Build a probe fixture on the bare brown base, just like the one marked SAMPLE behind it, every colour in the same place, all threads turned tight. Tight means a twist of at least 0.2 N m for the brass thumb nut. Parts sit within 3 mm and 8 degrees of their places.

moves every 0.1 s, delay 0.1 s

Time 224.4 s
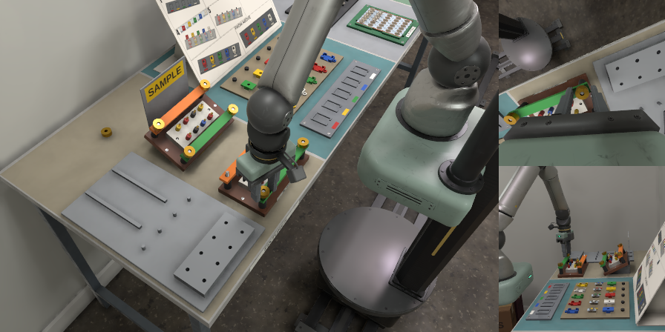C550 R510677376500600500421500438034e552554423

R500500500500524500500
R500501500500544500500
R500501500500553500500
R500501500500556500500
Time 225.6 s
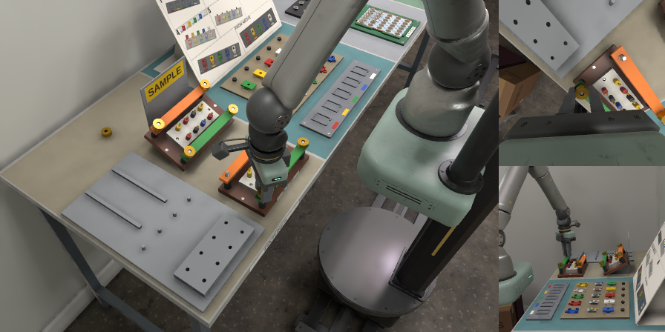C550 R509677376500600500478500598024e560551407

R501500500500519500500
R501500500500518499500
R501500500500518499500
R501500500500520500500
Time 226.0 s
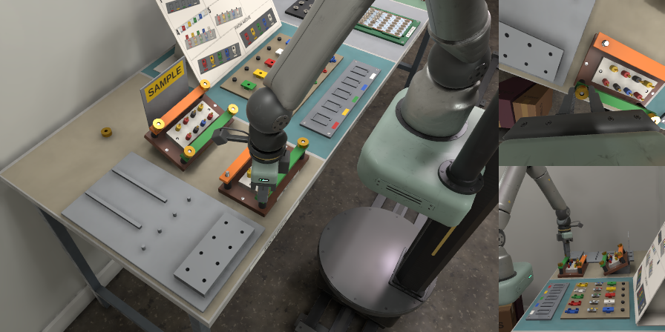C550 R509678376500600500516500599024e562550404

R501501499500533500500
R501501499500545500500
R501501499500539500500
R501500499500526500500
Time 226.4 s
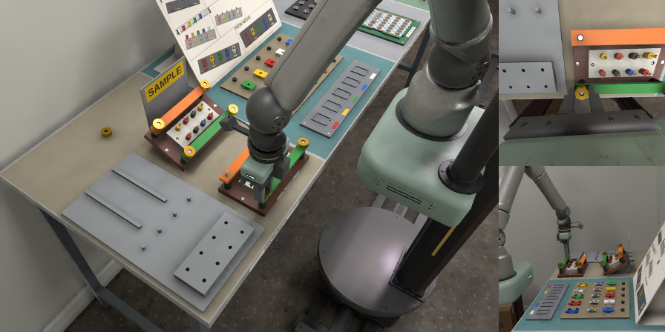C550 R509678376500600500563500577025e564551399

R499500500500489500500
hold
R499500501
hold
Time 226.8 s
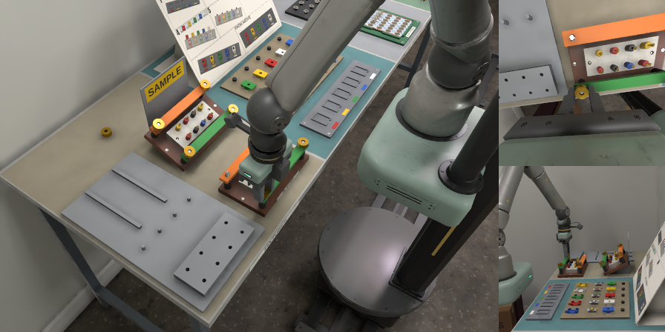C550 R509678376500600500560500580025e564551400

hold
R499500500500525500500
R499500500500550500500
R500500500500559500500
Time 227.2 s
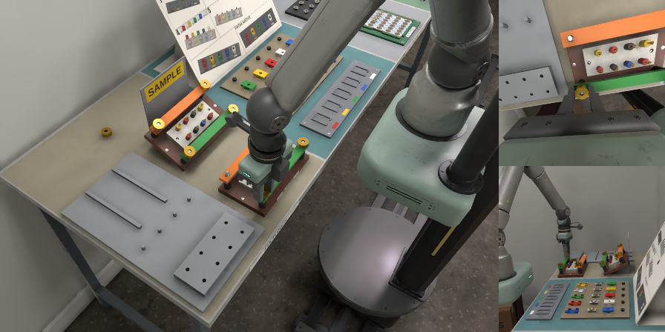C550 R509678376500600500571500571026e564551399

R500500499500555500500
R500500499500534500500
hold
hold
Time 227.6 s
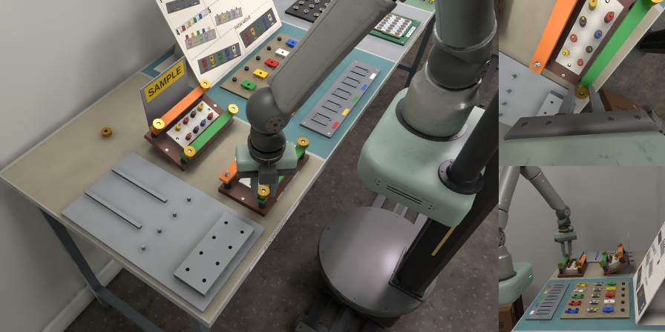C550 R509678376500600500600500505025e567551393

hold
R499500500500525500500
R499500500500545500500
R499500499500533501500
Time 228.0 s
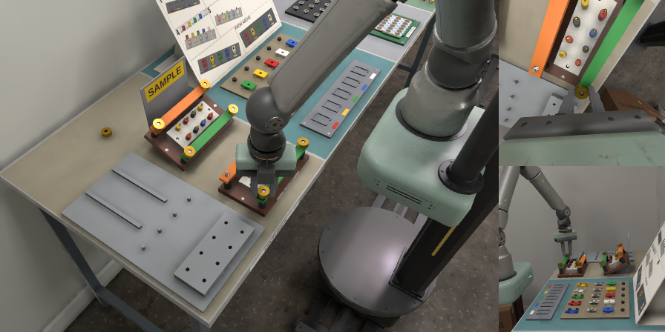C550 R509678376501600500598499480026e568552391

hold
R500500501500502500500
hold
R500500501500500500516
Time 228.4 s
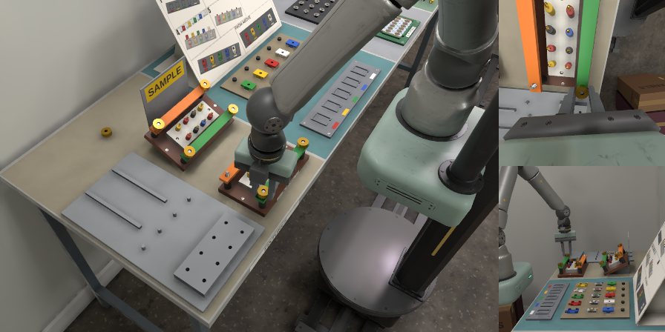C550 R509678376500600500592500461024e569552390

hold
R500497500
R500488500
R499479500500499500500
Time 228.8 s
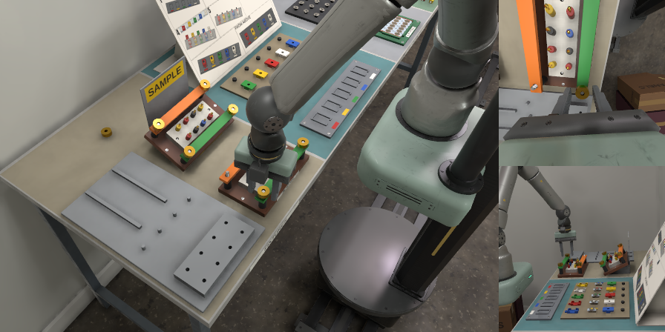C550 R509677376500600500592500461040e569552390

R493476502500495500500
R483477505500488501500
R466481511499477503500
R452484516498467504500
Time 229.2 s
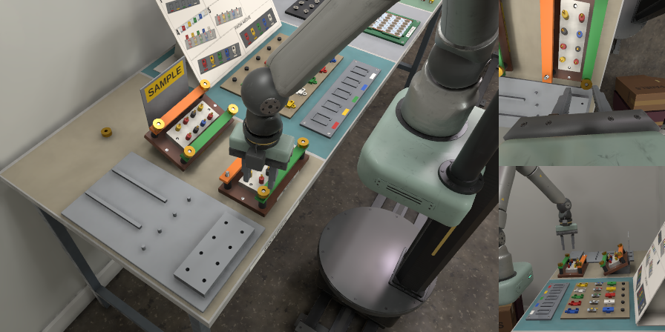C550 R504666378498600499597501474040e570549395

R442487521499461505500
R438489523499457507500
R437492525500455507500
R437493528501454508500
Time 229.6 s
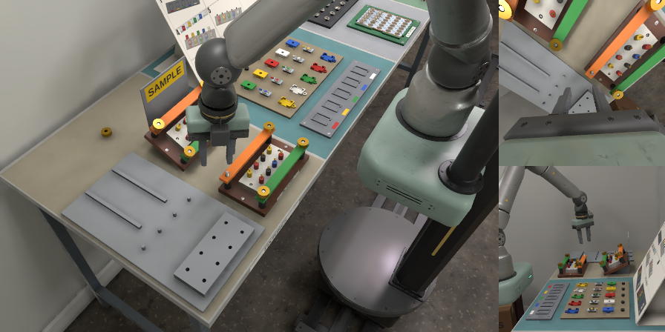C550 R478661387492600494594510533040e556554404

R438494530501454509500
R439495532502454510500
R441497535503454510500
R442497537504455511500
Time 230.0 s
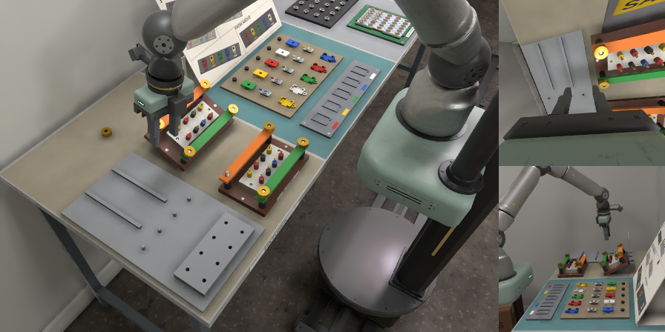C550 R454658398486598490556517581040e544562414

R443498540505456511500
R445499541506456512500
R448500541506457512500
R453500539506461512500
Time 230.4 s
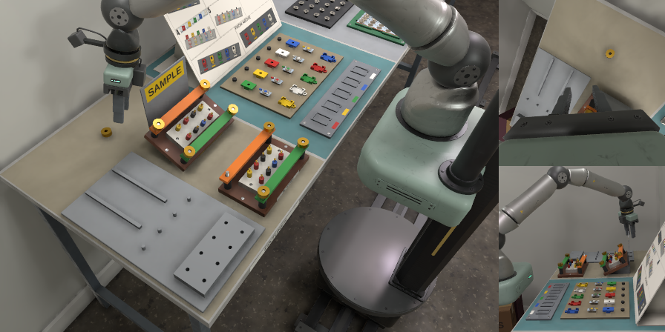C550 R427658418478596483482513598040e526584433

R462502532506469510500
R472505523505477508500
R484516512503487505500
R493529505
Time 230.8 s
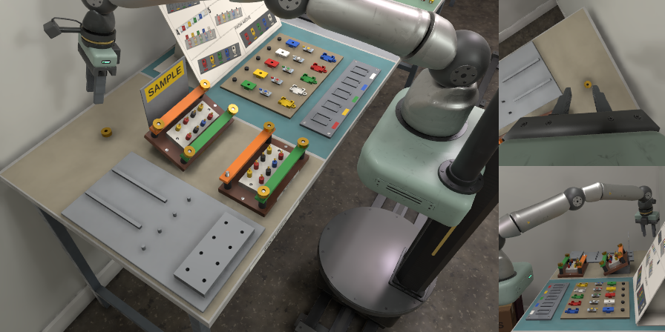C550 R412660431474594480442501582040e518605438

R498541500
R500549499500500501500
R500544500
R500529500
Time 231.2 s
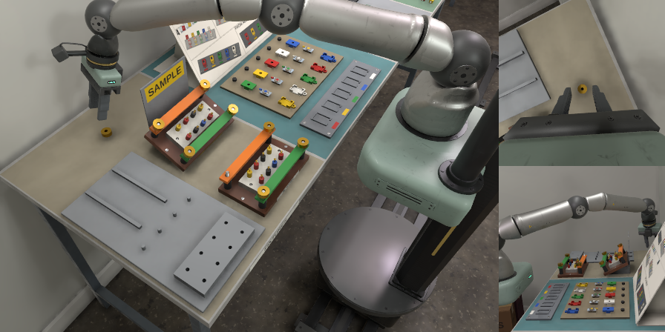C550 R411679431473594480441500581040e517611439

R500514499
hold
R499500500
hold
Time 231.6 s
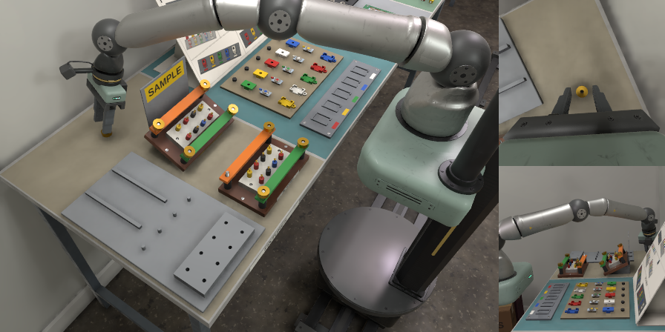C550 R411684431472594480441500581040e516612439

R500500500
hold
hold
hold
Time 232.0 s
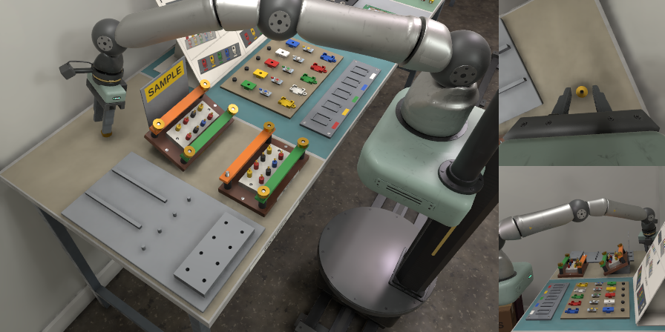C550 R411684431472594480441500581040e516612439

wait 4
R500501500
hold
hold
hold
R500506500
R501512500
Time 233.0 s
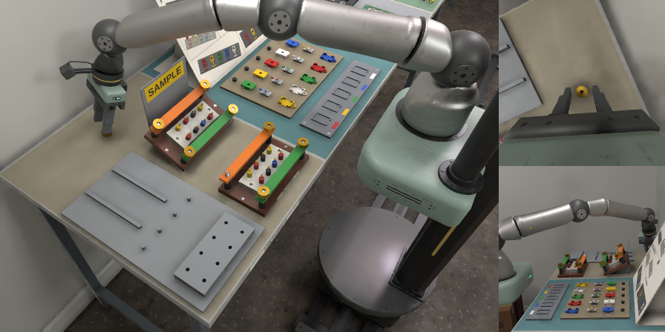C550 R411684431472594480441500581040e516613439

R501515500
R500513500
R500508500
hold
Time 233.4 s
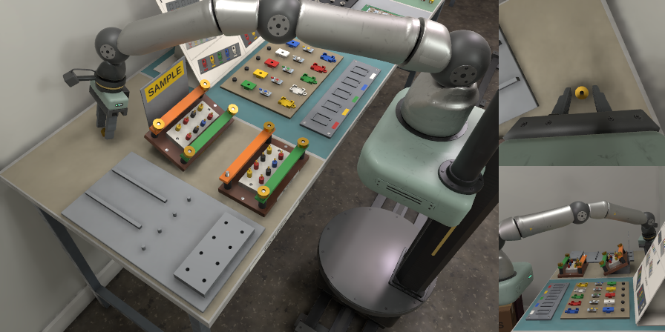C550 R411690431473594480441500581040e516615439

hold
hold
R500500500499500500481
hold
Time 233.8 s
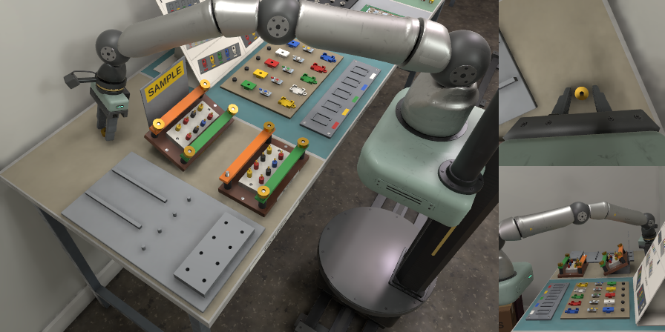C550 R412690431472594480441500581040e516615439

R500500500500500500500
R500500500500500500494
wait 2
R501491498501498500500
R504482493502495500500
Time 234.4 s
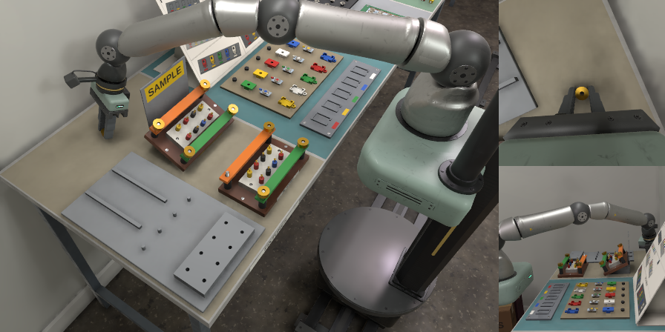C550 R412690431473594479441500580025e516614440

R511476481504487499500
R519477469507478498500
R527478458509470497500
R534479452509464496500
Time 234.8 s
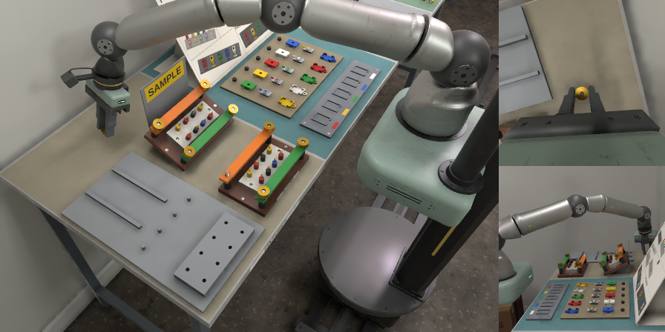C550 R416681423477595480426496567025e518605437

R539482451508459495500
R542485454506457495500e510473481
R547488459504456495500
R553489464503454494500
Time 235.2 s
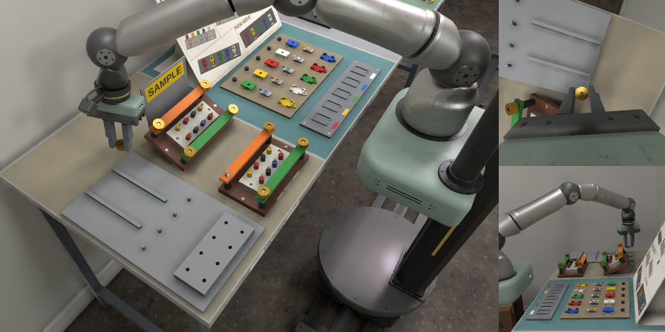C550 R433673402494598484401496513025e522592428

R557490473501454494500
R560491479498454493500
R563493488496456492500
R563495494495458493500
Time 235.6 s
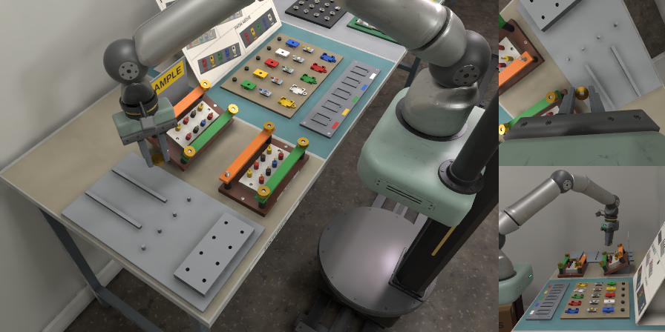C550 R461669389515598488421505439025e530576429

R560496498493461493500
R555498501493466493500
R542502502494474494500
R529504502495482496500
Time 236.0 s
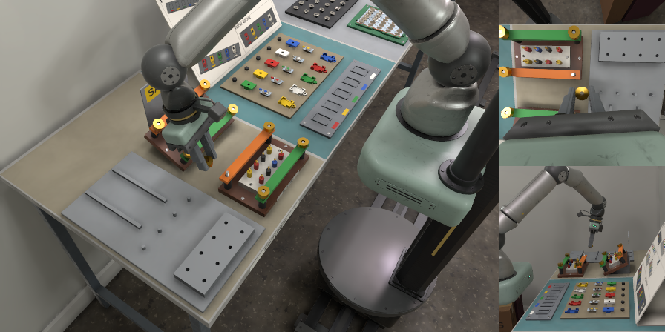C550 R486667388530595492465503406025e536568435

R515511501497491497500
R505515501
R500511500
hold
